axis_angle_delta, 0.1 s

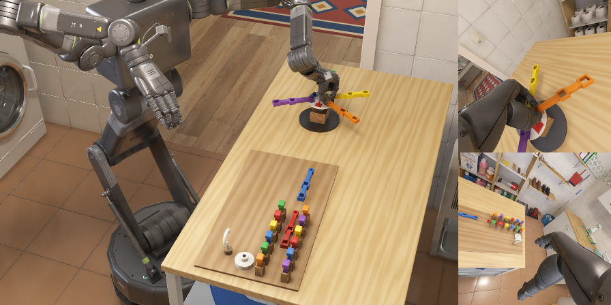R 432 -257 378, 0 0 -100, 100 0 0, 96, tips 15 -12 123, 21 106 124, 4 106 125, -13 107 122, -28 104 102. L 452 394 106, 3 3 -100, -9 -100 -3, 3, tips 16 -35 124, 16 -61 125, 7 -45 62, -10 -43 55, -22 -42 50. Base. Camera 1574 -1040 1352, -58 51 -63, 68 73 -3

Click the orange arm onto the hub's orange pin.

right position: 0.0 0.0 0.0; rotation: 0.84 0.55 0.01 0.1
left position: 0.0 -0.1 -0.8; rotation: -0.60 0.06 -0.80 0.1; gripper: 0.0; thumb: 0.2 -1.4 -0.4; index: 0.3 1.6 -0.6; middle: 0.0 0.0 0.0; ring: 0.0 0.0 0.0; little: 0.0 0.0 0.0
